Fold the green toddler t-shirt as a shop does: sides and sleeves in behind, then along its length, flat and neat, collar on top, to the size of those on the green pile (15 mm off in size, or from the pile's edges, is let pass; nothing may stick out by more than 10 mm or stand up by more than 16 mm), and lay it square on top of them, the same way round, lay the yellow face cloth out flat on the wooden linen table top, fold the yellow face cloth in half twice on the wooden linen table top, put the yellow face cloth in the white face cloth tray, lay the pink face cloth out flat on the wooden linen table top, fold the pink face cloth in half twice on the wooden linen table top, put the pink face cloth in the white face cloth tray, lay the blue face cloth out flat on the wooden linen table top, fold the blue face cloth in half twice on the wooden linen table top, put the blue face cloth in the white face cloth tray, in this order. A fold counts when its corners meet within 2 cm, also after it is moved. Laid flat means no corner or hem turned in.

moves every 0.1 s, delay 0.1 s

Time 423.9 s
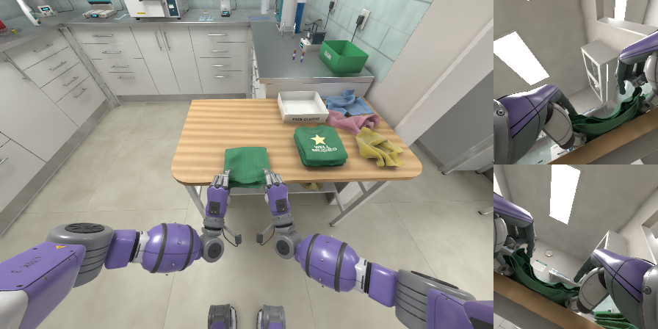C551 R510617331476521595499402521019t515523625i515571625m506544575r490540566e576594246 L478617330518520596501598479020t515478624i515429626m507456574r490460566e413586266 E500552

R500502499t500504499i500497500m500500499r500500499 Lt500495499i500505499m500500499r500500499
Rt500500501i500501500m500500501r500500501 L500502500t500500501i500501500m500500501r500500501
R500502499t500503500i500497500 Lt500498500i500503500
L500502500t501492498i501508498m500500498r500500498
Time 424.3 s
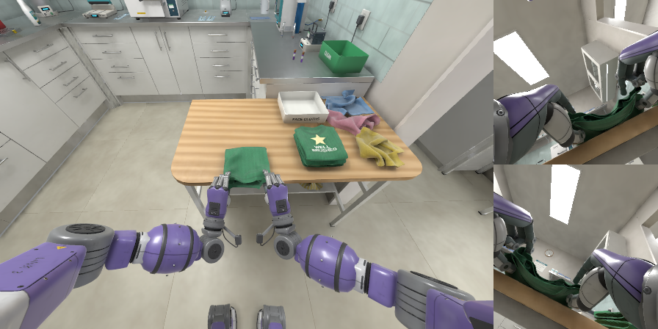C551 R510618331476521595499402521013t515528624i516568625m506543574r490540566e576595246 L478618330518520596501598479013t515473624i516434625m506456574r490460566e414586266 E500552

R500502500t500504500 Lt501484495i502516495m500500497
R500502500i500496500 L500501500t501484495i502515495m500500497r500500497
Rt500504500 L500501499i501509497m500500497r500500497
R500501500i500496500 L500502499m500500497r500500497
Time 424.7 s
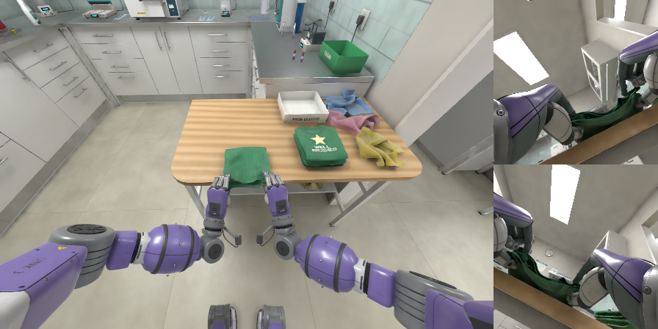C551 R510619331476521595499402521007t515531625i516564625m506543574r490540566e575595246 L478619330518520596501598479000t516464622i516444623m506456571r490460564e414586266 E500552

R500502500t500504500i500496500 Li501509497m500500497r500500497
Ri500496500 L500502500t500490497m500500497r500500497
R500501499t500503499 Lt501489497i502510497m500500497
R500501499t500510497i501491497m500500498r500500498 L500501500m500500497r500499497
